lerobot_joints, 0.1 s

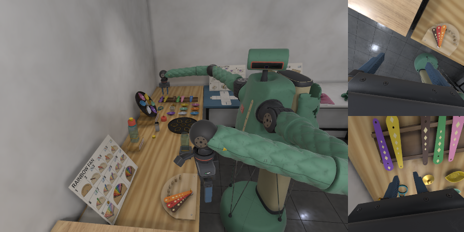R joints 86 85 -90 71 -88 86 -96, 632 -934 117, 0 1 -100, -99 14 1, 38. L joints 9 99 10 112 105 -103 24, 556 613 383, 0 0 -100, 0 -100 0, 110. Torso joints 602. Base. Camera 668 1115 934, -5 -88 -47, -99 9 -7
{"right_j1.pos": 86.1, "right_j2.pos": 85.1, "right_j3.pos": -90.5, "right_j4.pos": 71.0, "right_j5.pos": -88.3, "right_j6.pos": 85.9, "right_j7.pos": -95.9, "right_grip.pos": 35, "left_j1.pos": 8.6, "left_j2.pos": 99.2, "left_j3.pos": 9.7, "left_j4.pos": 111.7, "left_j5.pos": 105.5, "left_j6.pos": -103.2, "left_j7.pos": 23.6, "left_grip.pos": 100, "t1.pos": 601.9, "forward.pos": 0.0, "left.pos": 0.0, "turn_left.pos": 0.0}

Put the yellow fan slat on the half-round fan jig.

{"right_j1.pos": 84.4, "right_j2.pos": 82.9, "right_j3.pos": -90.1, "right_j4.pos": 63.1, "right_j5.pos": -88.3, "right_j6.pos": 84.3, "right_j7.pos": -98.7, "right_grip.pos": 35, "left_j1.pos": 8.8, "left_j2.pos": 99.1, "left_j3.pos": 9.6, "left_j4.pos": 111.7, "left_j5.pos": 105.4, "left_j6.pos": -103.3, "left_j7.pos": 23.6, "left_grip.pos": 100, "t1.pos": 601.9, "forward.pos": 0.0, "left.pos": 0.1, "turn_left.pos": 0.0}
